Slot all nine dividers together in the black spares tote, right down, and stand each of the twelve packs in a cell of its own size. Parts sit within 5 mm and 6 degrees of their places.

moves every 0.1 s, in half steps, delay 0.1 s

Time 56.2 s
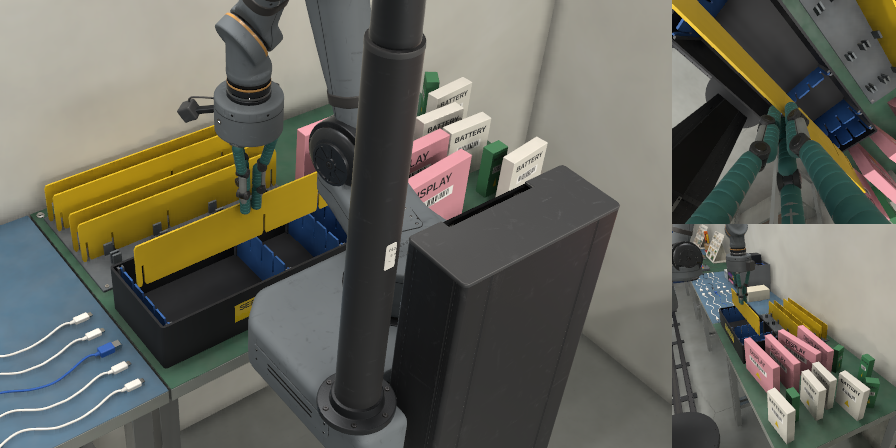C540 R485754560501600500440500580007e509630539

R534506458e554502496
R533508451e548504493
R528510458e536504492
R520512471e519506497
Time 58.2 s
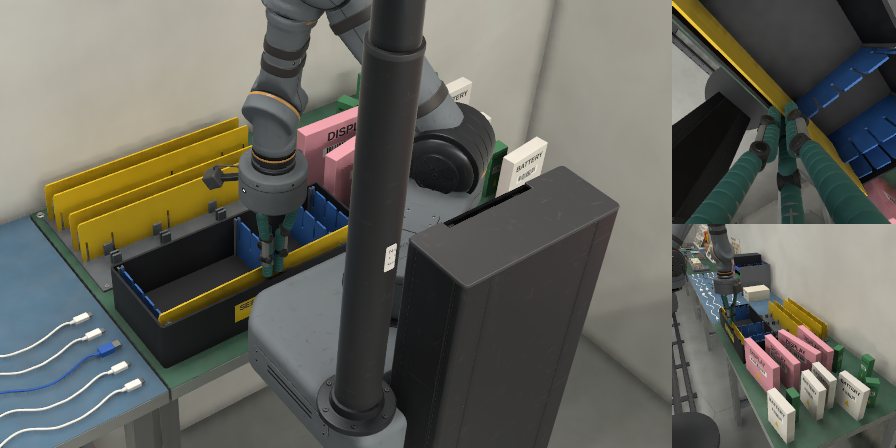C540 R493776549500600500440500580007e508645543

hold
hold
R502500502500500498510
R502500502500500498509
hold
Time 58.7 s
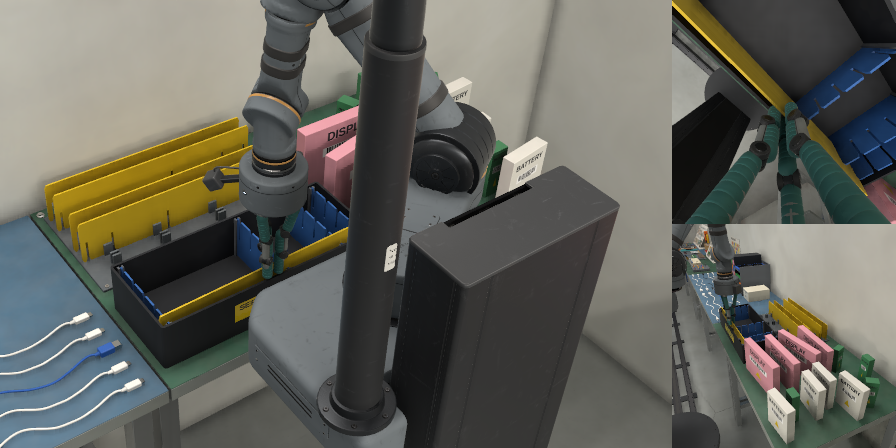C540 R493776549500600500440500580009e507645543

R500498500500500500500
hold
R500500500
hold
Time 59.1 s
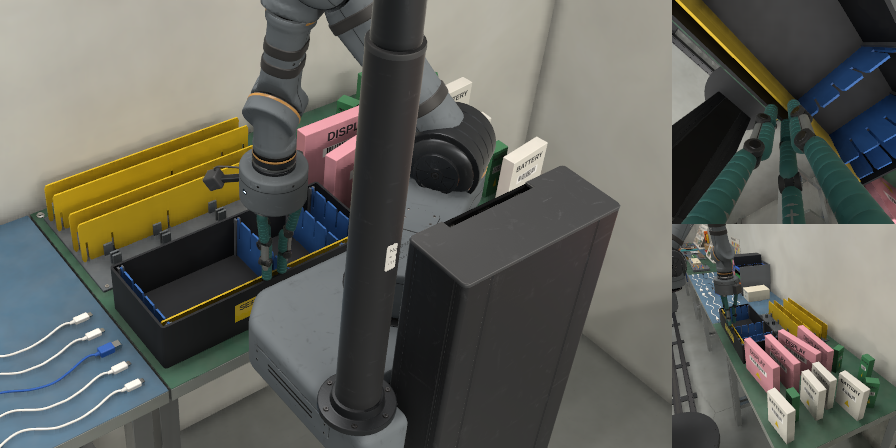C540 R493776549500600500441500580017e507645543

hold
R492486513
R481474527500500500506
R460476552e515500517
R443484575e496516532
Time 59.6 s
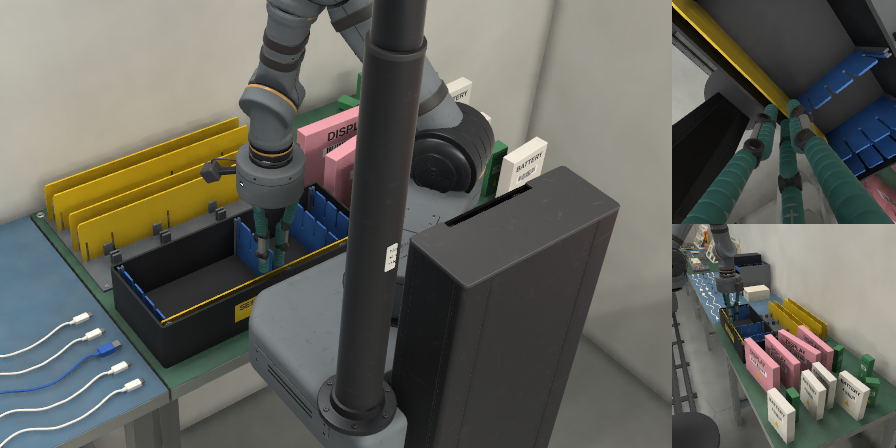C540 R490772553500600500440500580019e510644545

R435490588e476522544
R430494591e467524547
R430498593e463530548
R432498593e461534548
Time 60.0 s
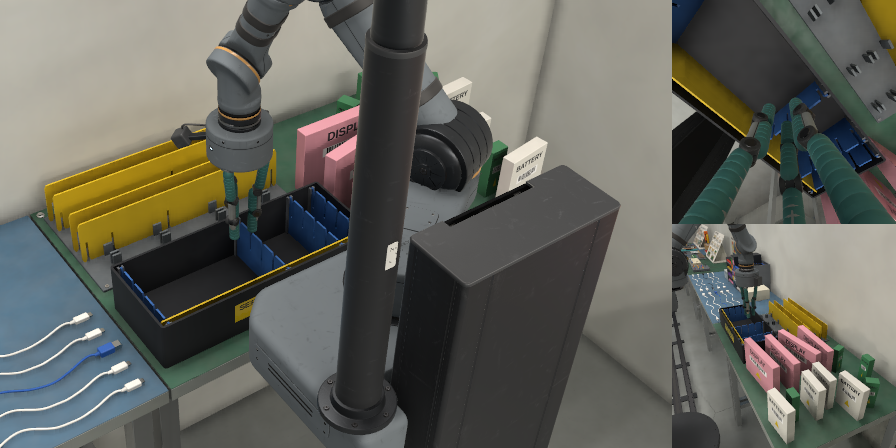C540 R476770572501600499440501580022e503649555

R432500593e459540547
R430502591
R431504589
R435504586
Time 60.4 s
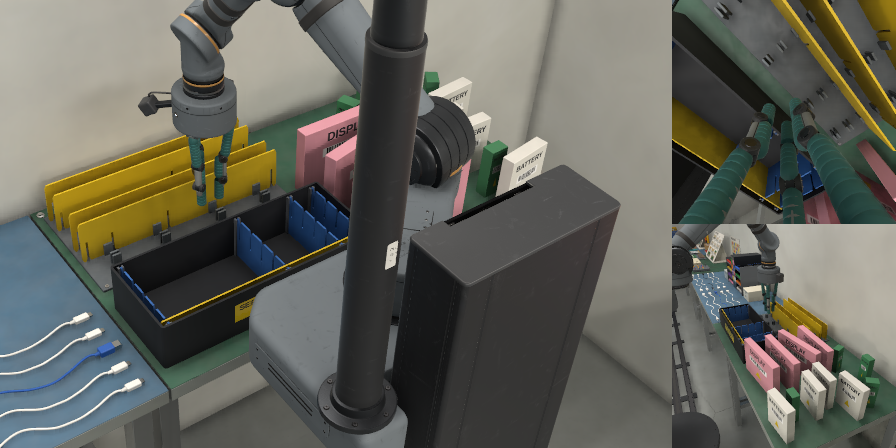C540 R461770592501600498441502580023e493659566

R444508573
R455510559
R470510539
R481510525
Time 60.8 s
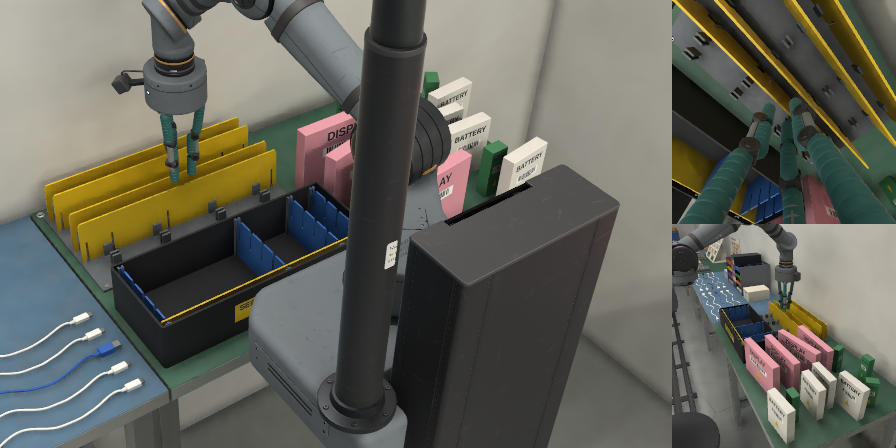C540 R450772606501600499440502580023e486668573

hold
R497502504
hold
hold
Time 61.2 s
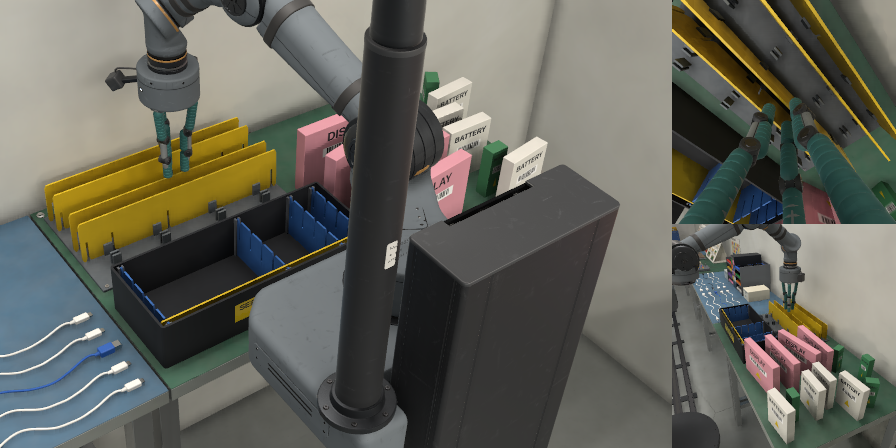C540 R449773609500600500440501580022e485669573

R498520500
R498540500
R500546500
R500536502
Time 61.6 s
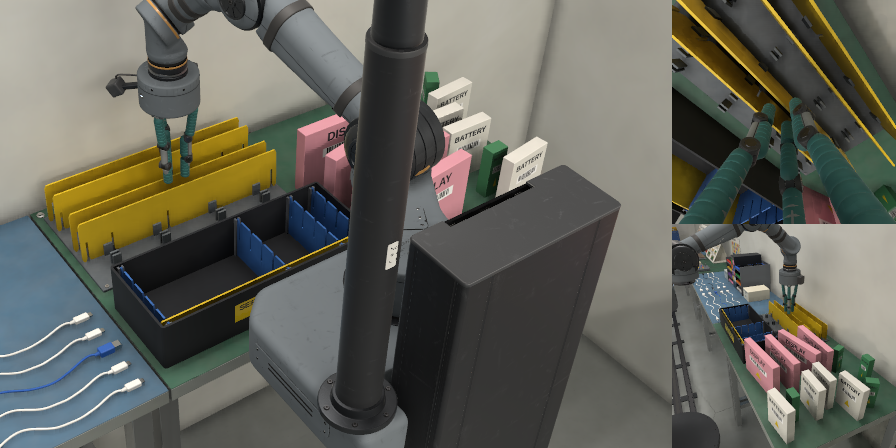C540 R449778608500600500440501580023e483673574

R500520500
hold
hold
R500498500500500500477
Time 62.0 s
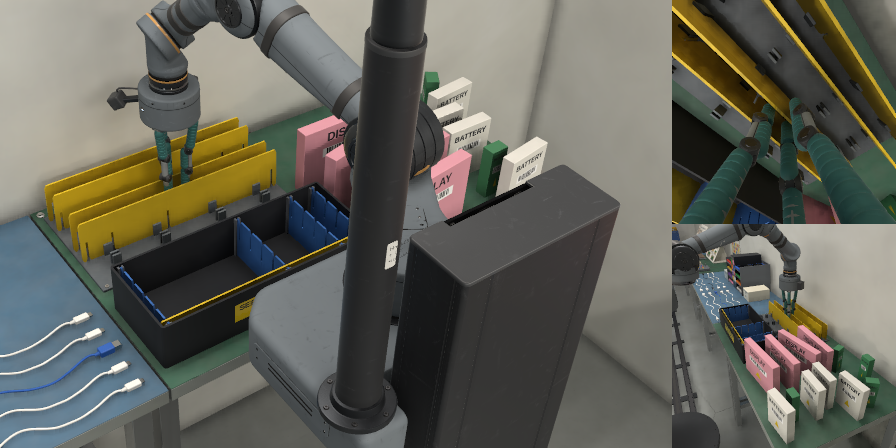C540 R449782608500600500440500580022e483675575

hold
hold
hold
hold
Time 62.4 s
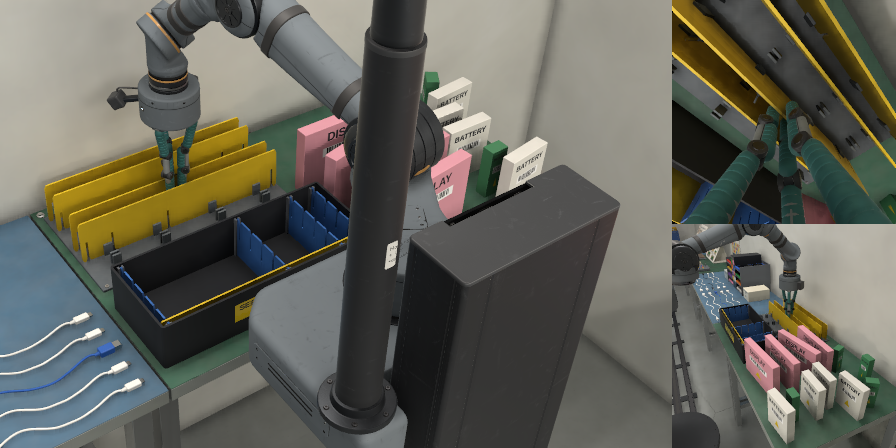C540 R449782608500600500441501580009e483674575

hold
hold
hold
R500482500
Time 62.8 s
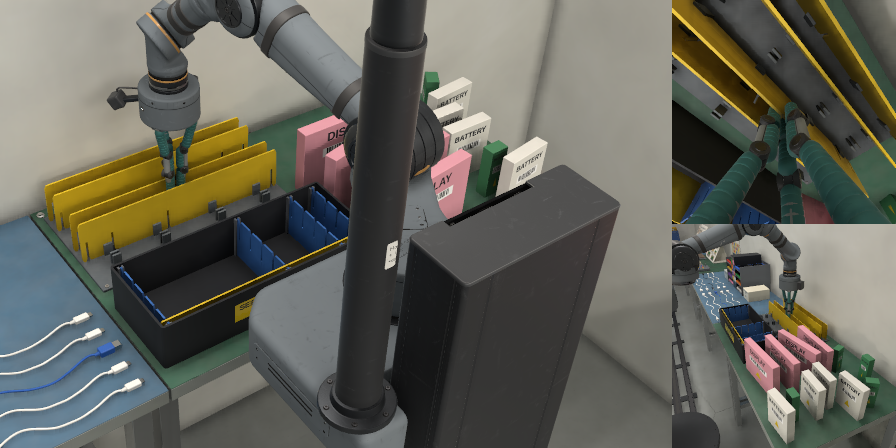C540 R449782608500600500440501580007e483674575

R500462500
R502440498
R505426495
R513410484
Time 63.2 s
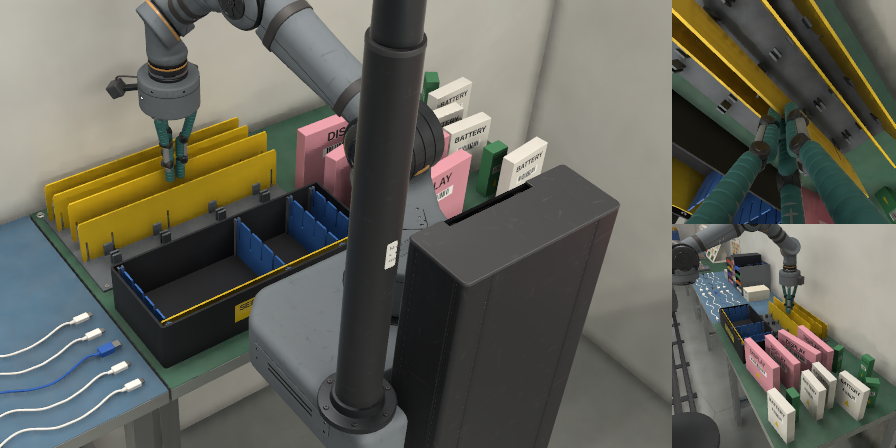C540 R449772608500600500440500580007e486667572

R524404468
R538414448e549430456
R552432430e558434450
R562456418
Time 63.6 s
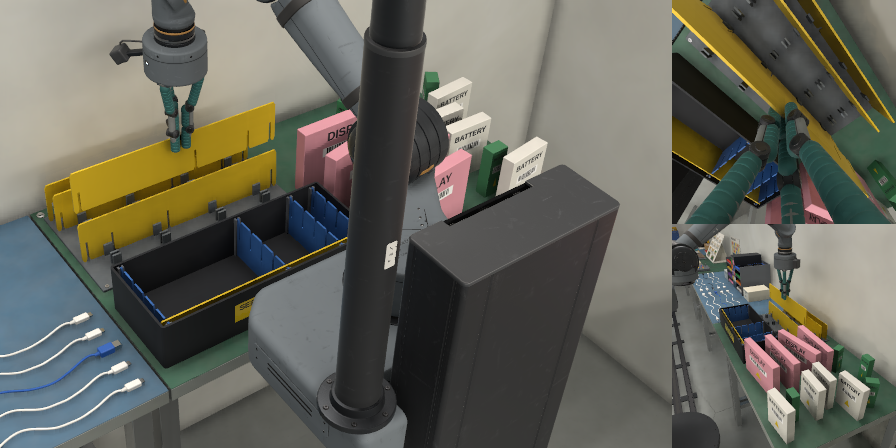C540 R455754600500600501440499580007e496651563

R567476411
R570492409
R568502409
R567512411
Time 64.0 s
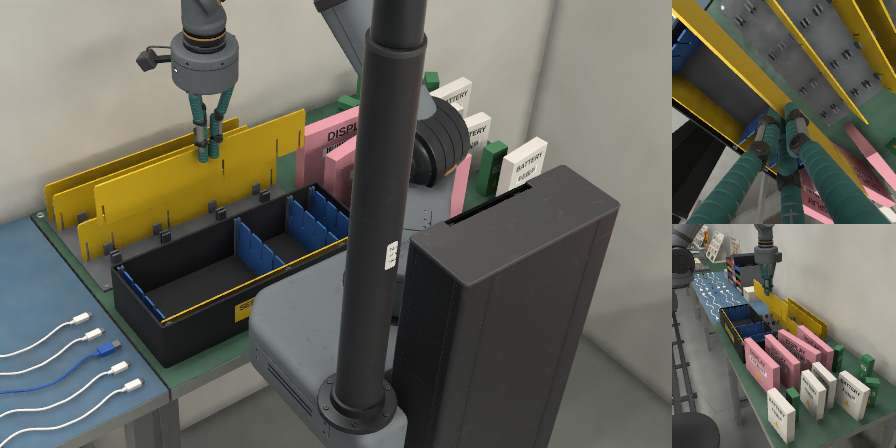C540 R469749581500600501440499580007e509640551

R563522414
R552532430
R538538450
R521534473
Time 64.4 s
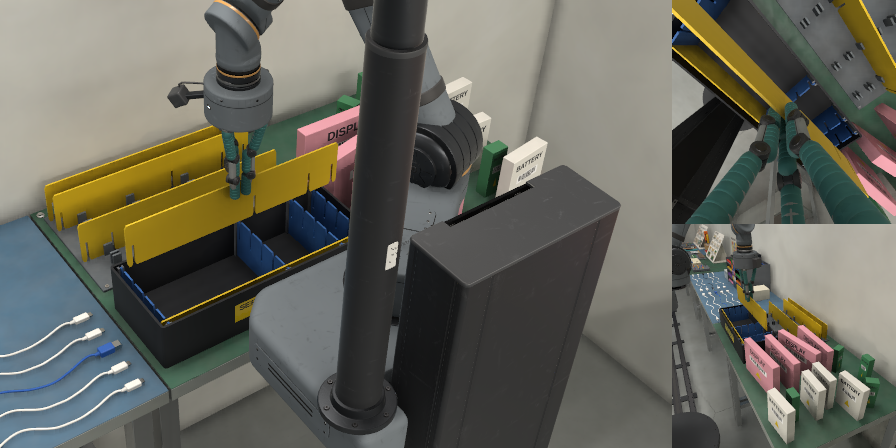C540 R481754565500600501440500580007e515637544

R508528489
R503516496
hold
hold
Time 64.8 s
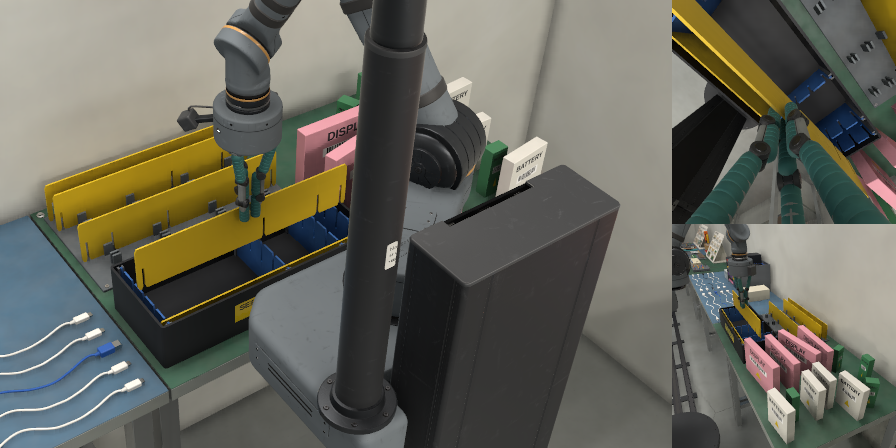C540 R483759562501600500441501580007e514638545

hold
R498504500
R498510500
R498516500
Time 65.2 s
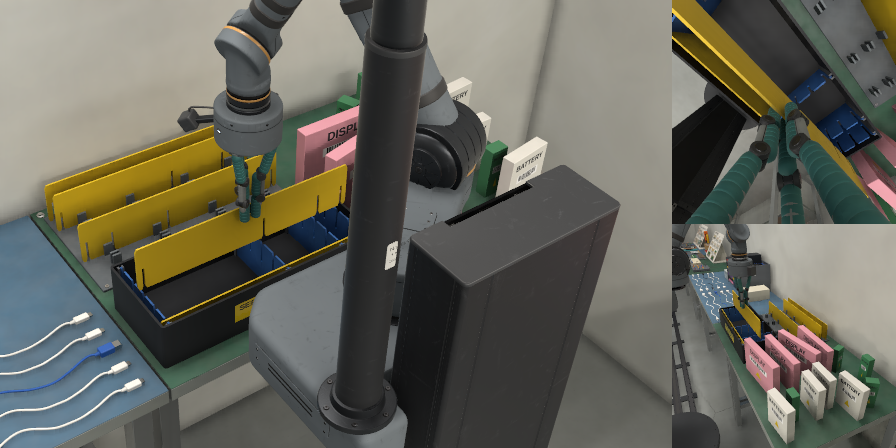C540 R483760562501600500441501580007e513638545

R500522500
R500530500
R500538500e486524510
R500550500
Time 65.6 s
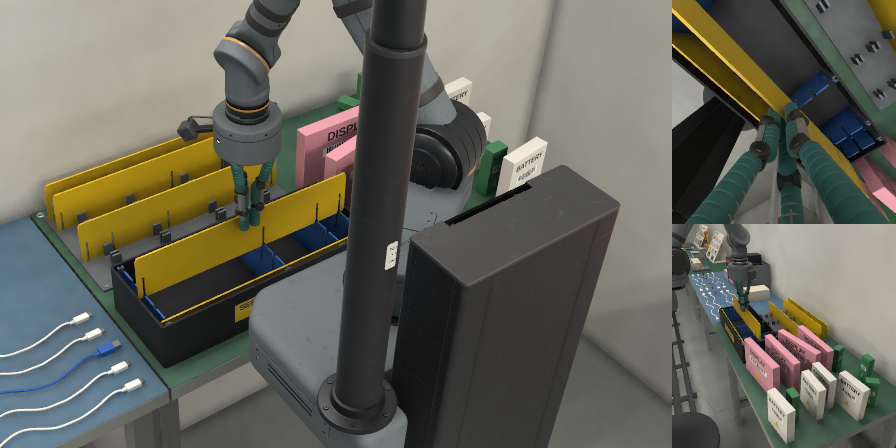C540 R483765562501600500440501580007e509642547

R500558500502500502500
R498558502
R500552500
R500538500
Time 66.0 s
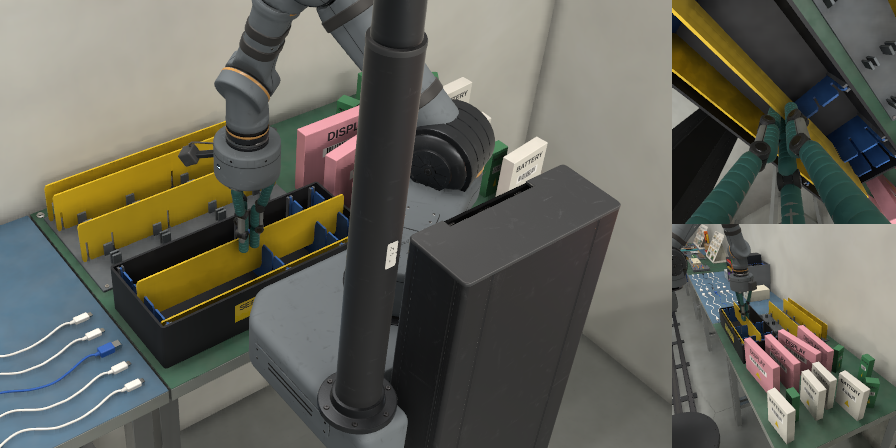C540 R483778562500600500440500580007e503650551

R500524500
R500510500
hold
R502500500
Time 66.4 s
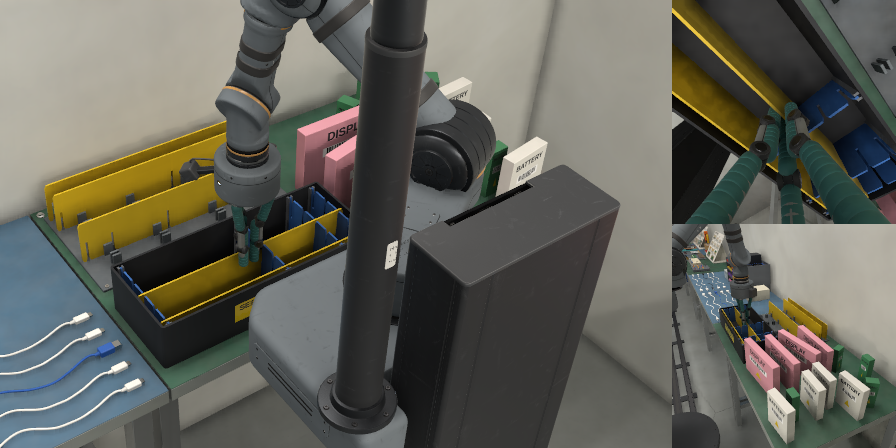C540 R483782562500600500441500580007e501653552

hold
R500500500500500500510
hold
hold
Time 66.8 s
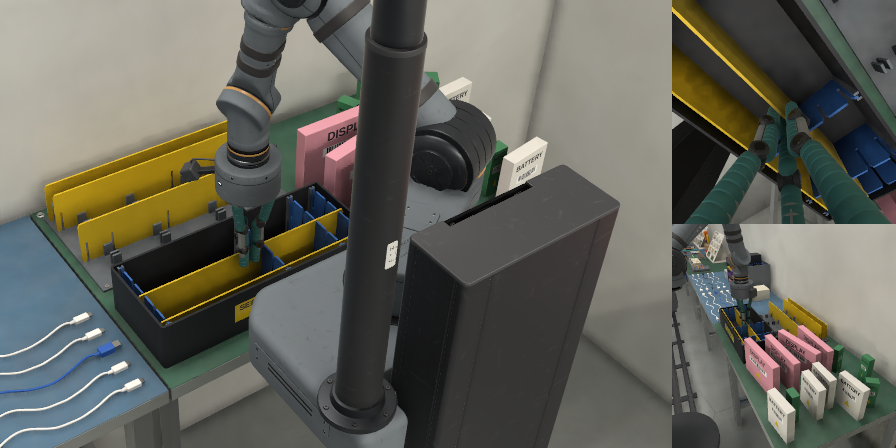C540 R483782562500600500441500580015e501653552

hold
hold
hold
R500482500
R500462502
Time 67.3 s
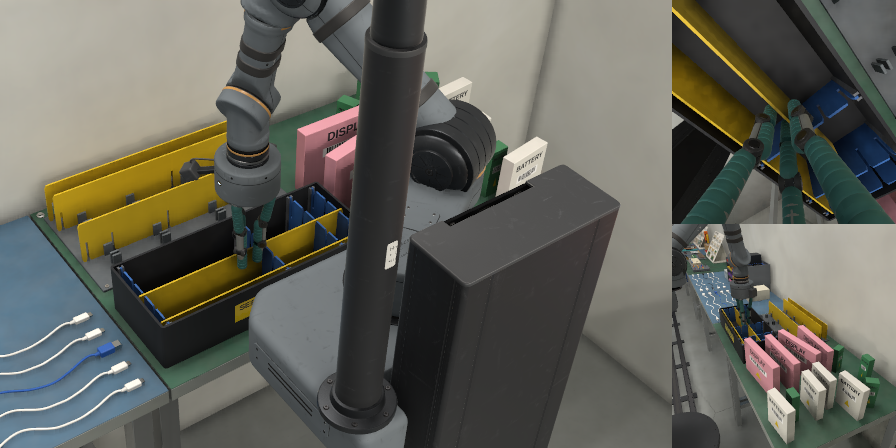C540 R483781562500600500441500580017e502652551

R489452514
R475452534498500498506
R457466559
R440480581
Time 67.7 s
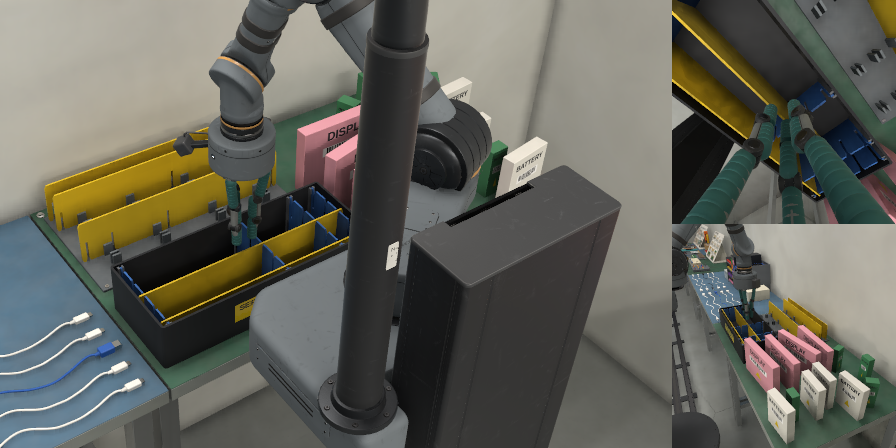C540 R478771569500600500440500580021e504647553

R435492590
R432498591
R435502588
R440504583
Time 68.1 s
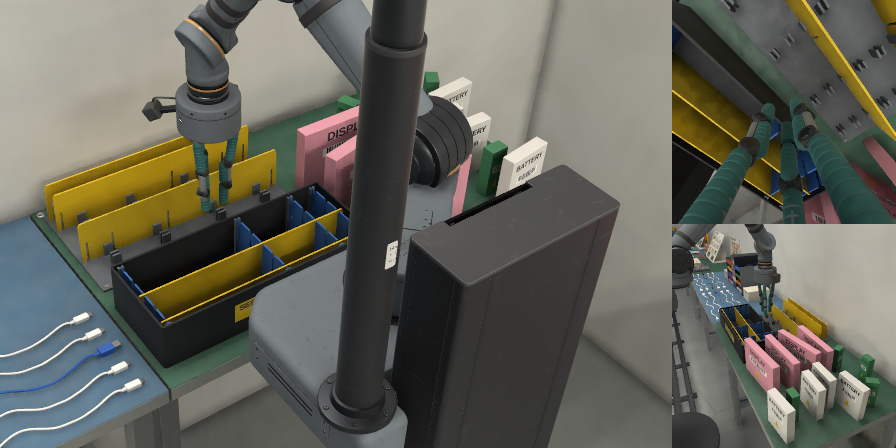C540 R464770588501600499440502580023e495655563

R448506570
R459510558
R470512539
R483512523
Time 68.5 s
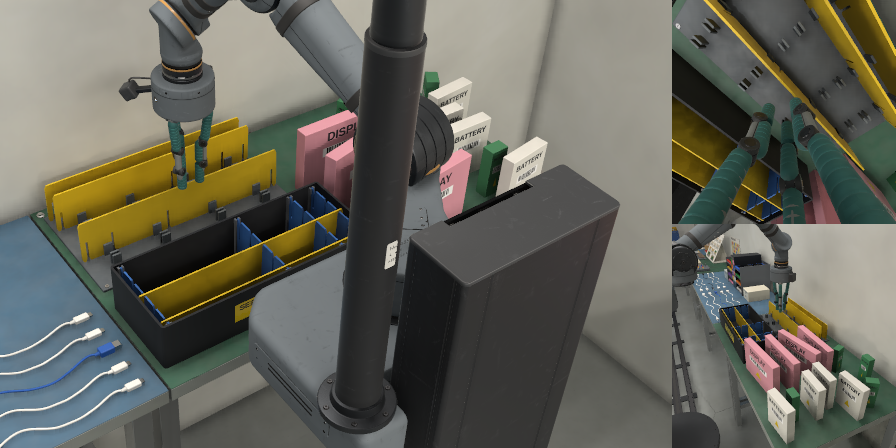C540 R455772601501600499440502580023e488663570

R492508509
hold
R500500500
hold
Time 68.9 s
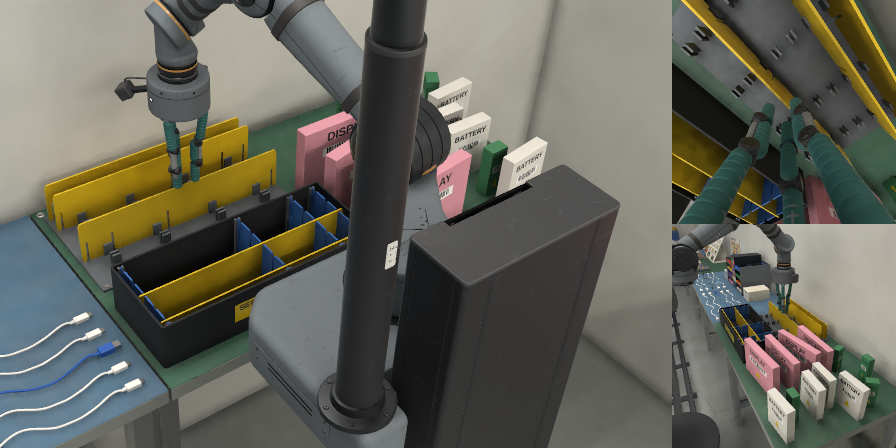C540 R454773602501600500440501580023e488664570

hold
hold
R498520500
R498538500
R498544500
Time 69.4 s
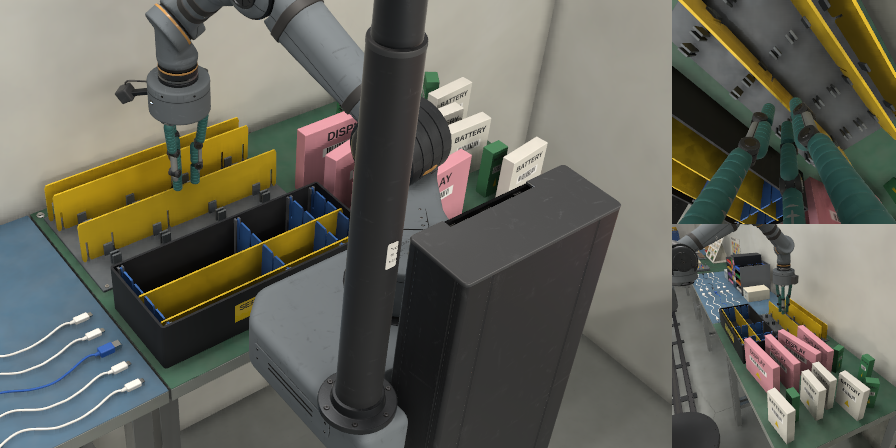C540 R454777602501600500440501580023e487666571

R500536500
R502520498
hold
R500500500
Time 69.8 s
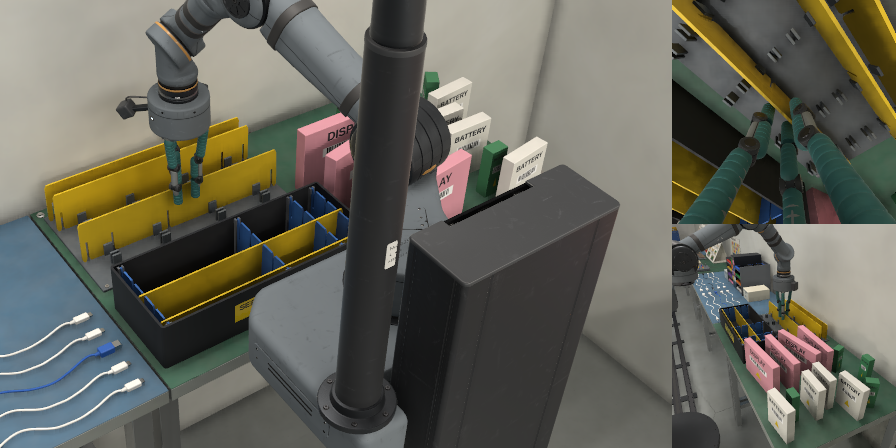C540 R454782602501600500440501580023e486669572

R498500500500500502476
hold
R500500500500500500500
hold
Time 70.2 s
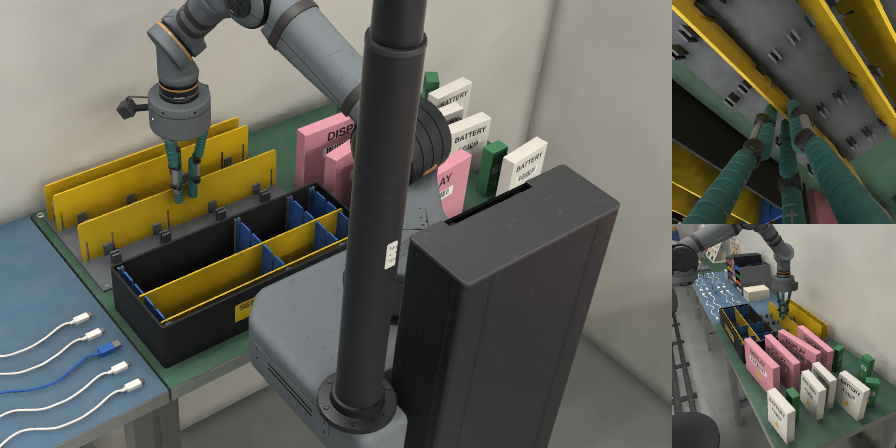C540 R454782602500600500440500580009e486669572

hold
hold
hold
hold
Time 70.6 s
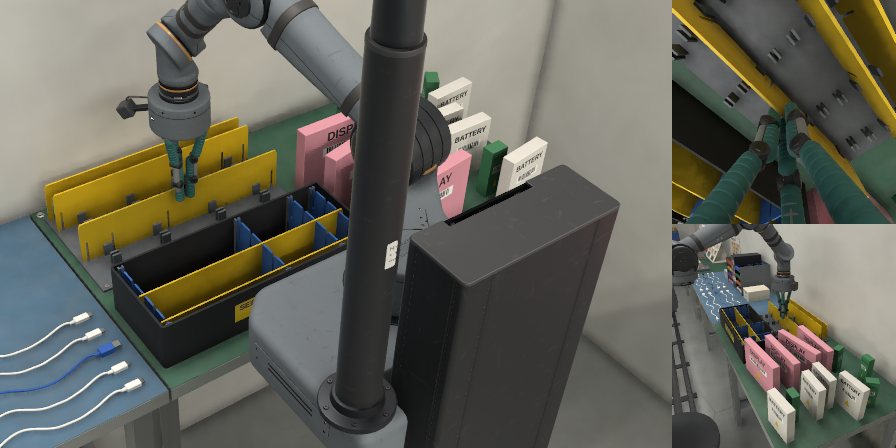C540 R453782602500600500440500580007e486669572

R500480500
R502456500
R505434497
R508422491500496500500e528456479
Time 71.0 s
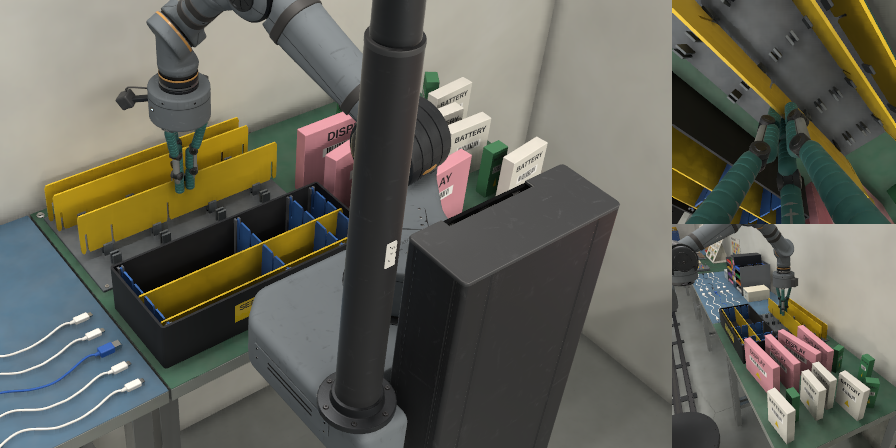C540 R454774602500600500440500580007e488663570

R514428478500476498500
R522440469498454498500
R527458464498438500500
R527470462498430500500
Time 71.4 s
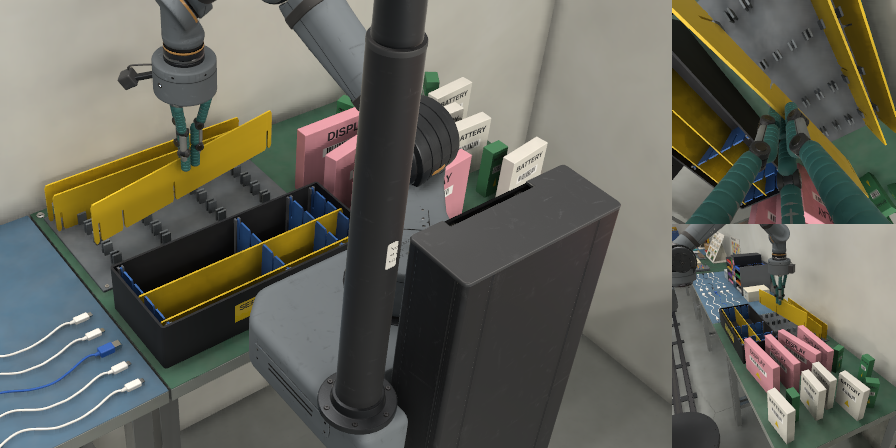C540 R458760596500600500419500559007e495654564

R527480462498426498500
R527486464498426498500
R525490466498426500500
R525492466498426500500
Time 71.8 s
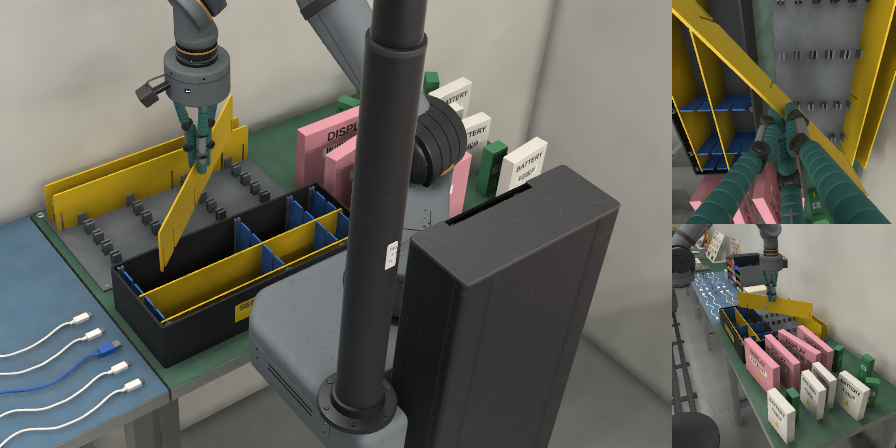C540 R464757588500600500400500507007e501648559

R524494468500426500500
R524496468500426500500
R524498468498426498500
R524500468498426498500
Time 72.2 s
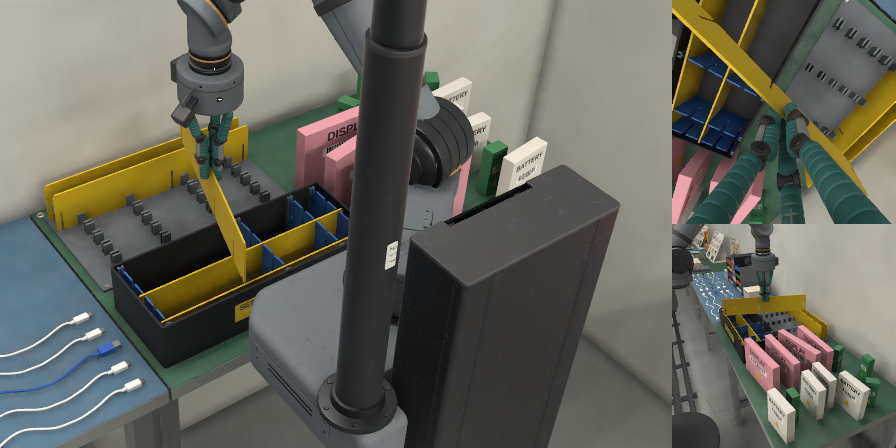C540 R469756581500600500412500453007e505644554

R524500468500426500500
R524500468500426500500
R524500468498426500500
R524500468498426498500
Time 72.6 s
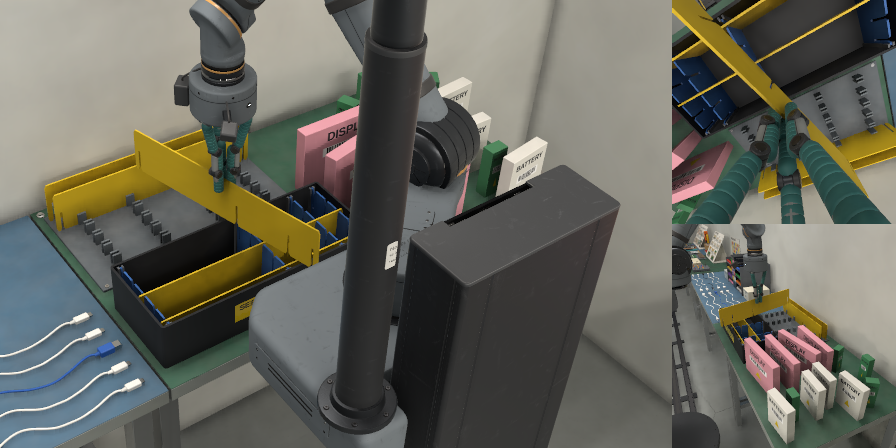C540 R474756574500600500450500413007e509641550

R524500468500426498500
R525502464500426500500
R527502462498426500500
R529502463498426500500e524494482
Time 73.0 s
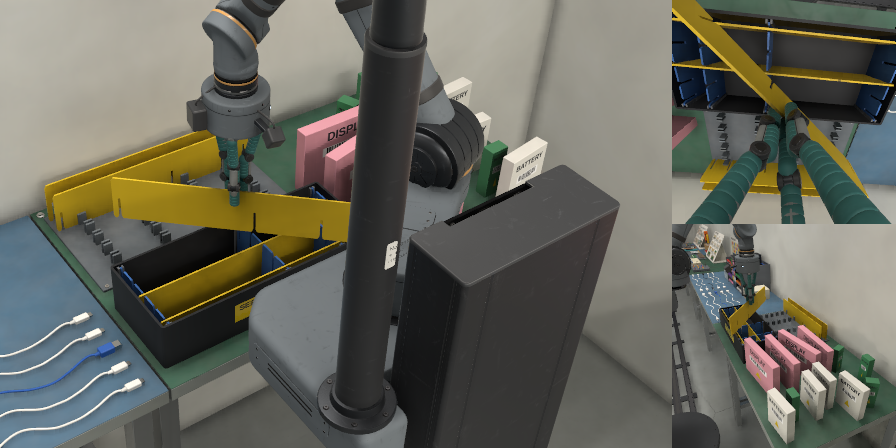C540 R480756567500600500504500400007e513638546

R530504461500426500500e524494478
R532508457500430500500e518490479
R527510464500444498500e511496484
R518512477498462498500
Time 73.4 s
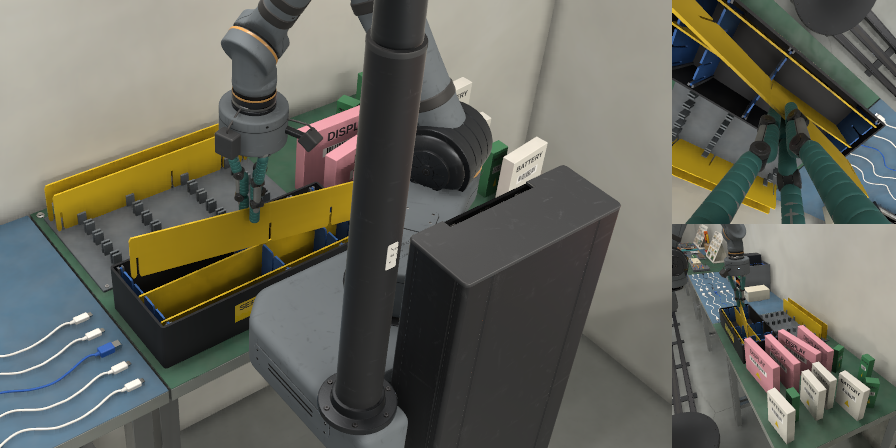C540 R486758558500600501552501415007e518637541

R508508489498480500500
R503504496
hold
hold
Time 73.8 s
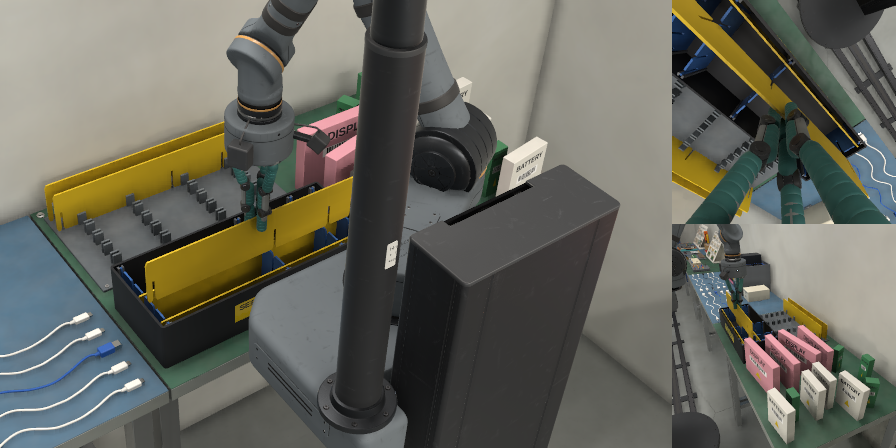C540 R487759557500600500560500420007e518637541

R500504500
R500510500500500498500
R500516500
R498522500
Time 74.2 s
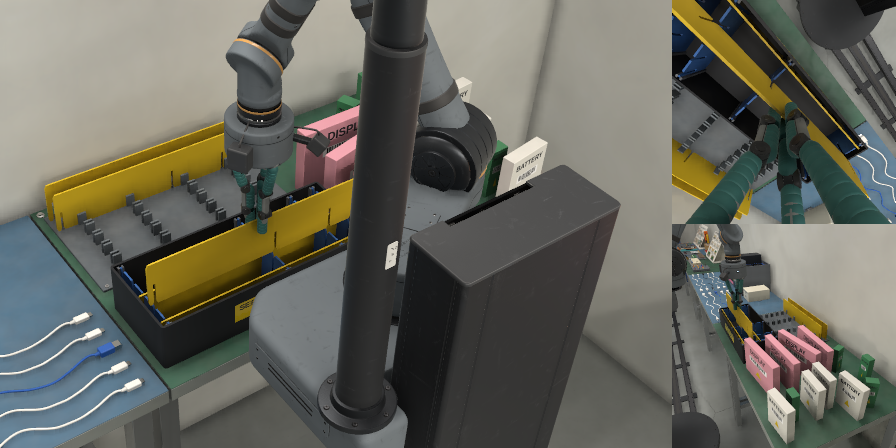C540 R487760557500600500559500420007e517638542

R500530500
R500538500
R500548500
R500558500
